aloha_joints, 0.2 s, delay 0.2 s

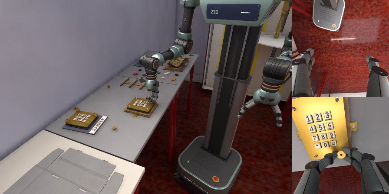R joints -9 8 102 8 -91 169, 367 -279 52, 1 0 -100, -98 -21 -1, 11, tips 0 -15 146, 12 13 146, -12 14 146. L joints -28 5 128 4 -99 -75, 263 250 115, 0 0 -100, -21 98 0, 126, tips 0 75 145, 12 -74 147, -12 -74 147. Torso joints 924. Base. Camera 1011 319 621, -60 -60 -53, -68 73 -6
[-0.490, 0.079, 2.228, 0.069, -1.736, -1.309, 1.00, 0.000, 0.075, 0.145, 0.012, -0.074, 0.147, -0.012, -0.074, 0.147, -0.165, 0.146, 1.772, 0.147, -1.593, 2.956, 0.09, 0.000, -0.015, 0.146, 0.012, 0.013, 0.146, -0.012, 0.014, 0.146, 0.924, 0.000, 0.000, 0.000]

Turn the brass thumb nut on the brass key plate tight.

[-0.490, 0.079, 2.228, 0.069, -1.736, -1.309, 1.00, 0.000, 0.075, 0.145, 0.012, -0.074, 0.147, -0.012, -0.074, 0.147, -0.166, 0.147, 1.777, 0.149, -1.599, 2.925, 0.11, 0.000, -0.017, 0.146, 0.012, 0.015, 0.146, -0.012, 0.016, 0.146, 0.924, 0.000, 0.000, 0.000]
